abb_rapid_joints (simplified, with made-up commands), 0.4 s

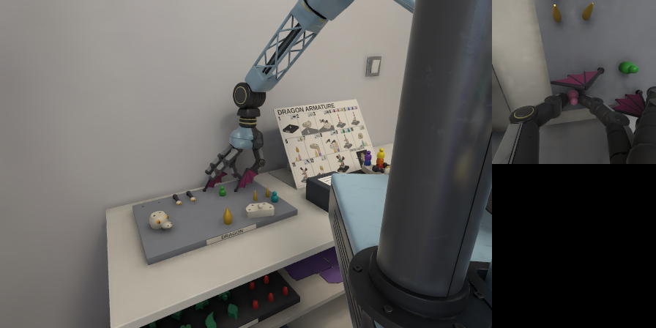R joints -17 54 29 90 -26 43 -65, 643 463 50, -5 9 -99, -50 86 10, 16, tips 0 -22 175, 30 124 157, 0 18 178, -30 124 157. Torso joints 516. Camera -233 291 409, 93 17 -34, 17 -98 -4
MoveAbsJ [-16.7,53.6,29.4,90.0,-26.0,42.7,-65.2], v10, fine, tool0;
g_MoveTo 16.4;
Set_thumb [0.0,-21.9,175.4];
Set_index [30.3,124.3,157.2];
Set_middle [0.0,17.8,178.1];
Set_ring [-30.3,124.5,157.0];
Set_torso [516.2];

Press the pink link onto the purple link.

MoveAbsJ [-16.6,53.3,29.5,90.1,-25.9,42.9,-65.2], v10, fine, tool0;
g_MoveTo 0.2;
Set_thumb [0.0,-17.2,174.1];
Set_index [30.3,118.4,162.0];
Set_middle [0.0,9.8,175.4];
Set_ring [-30.3,117.9,162.1];
